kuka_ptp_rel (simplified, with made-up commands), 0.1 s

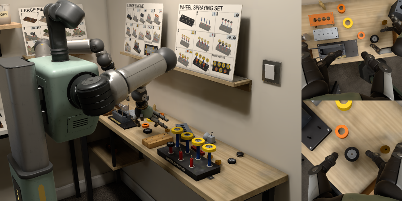R joints 102 -9 -119 88 -42 -12 -128, 537 198 43, 36 34 -87, 70 -71 2, 71, tips 0 -45 145, 23 103 129, 0 44 146, -23 102 130. L joints 130 76 -123 127 -69 -3 -145, 501 344 173, 40 -10 -91, -26 -97 -1, 49, tips 0 34 145, 23 -102 129, 0 -32 147, -23 -98 133. Torso joints 681. Base. Camera -371 -1229 718, 52 80 -31, 83 -56 -5

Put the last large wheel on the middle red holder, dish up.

R: PTP_REL {A1 -0.32, A2 -0.06, A3 -0.24, A4 -0.18, A5 0.24, A6 -0.17, A7 -0.17}
R: GRIP(67.2)
R: SET_thumb({thumb_x 0.0, thumb_y 4.4, thumb_z 0.0})
R: SET_middle({middle_x 0.0, middle_y -3.1, middle_z 0.0})
L: GRIP(49.6)
